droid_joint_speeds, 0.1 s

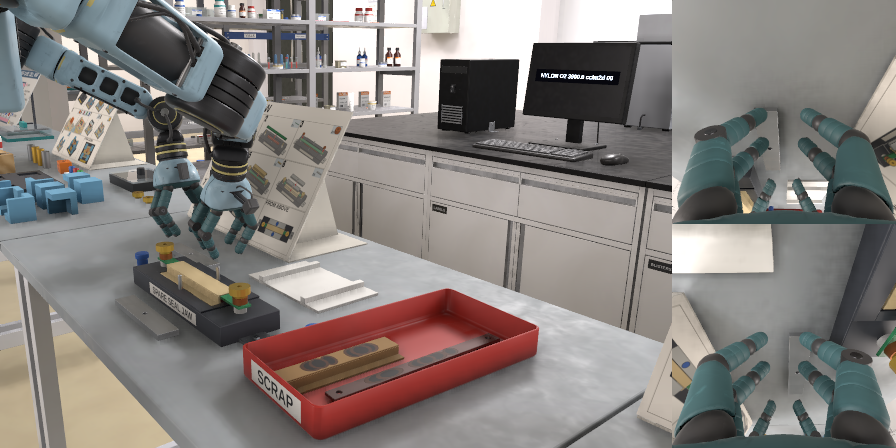R joints 60 -8 -87 52 -110 65 59, 464 132 893, -1 25 -97, -100 0 1, 32, tips 19 -24 131, 19 24 131, -19 24 131, -19 -24 131. L joints 66 59 -96 87 -87 56 23, 465 284 889, 0 -26 -97, 100 -1 0, 34, tips 19 25 131, 19 -25 131, -19 -25 131, -19 24 131. Torso joints 831. Base. Camera -53 -843 1232, 60 75 -27, 78 -62 0

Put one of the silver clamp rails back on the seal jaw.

[-0.01, 0.00, 0.01, -0.02, 0.01, -0.02, 0.00, 0.71, 0.000, 0.000, 0.000, 0.000, 0.000, 0.000, 0.000, 0.000, 0.000, 0.000, 0.000, 0.000, -0.01, 0.00, 0.00, -0.01, 0.00, -0.01, -0.02, 0.70, 0.000, 0.000, 0.000, 0.000, 0.000, 0.000, 0.000, 0.000, 0.000, 0.000, 0.000, 0.000, 0.000, 0.000, 0.000, 0.00]
